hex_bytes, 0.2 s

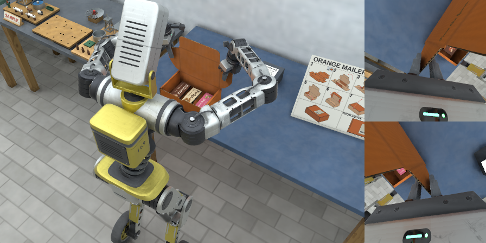R 193 1108 1244, -14 97 20, 83 0 56, 22. L -63 1107 1417, 23 97 -5, -22 0 -98, 21. Base. Camera 1285, -1 75 66, 100 1 0

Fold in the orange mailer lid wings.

80A7B080B78E7FA9E8FFF80B85380787A80461BFFF800800800
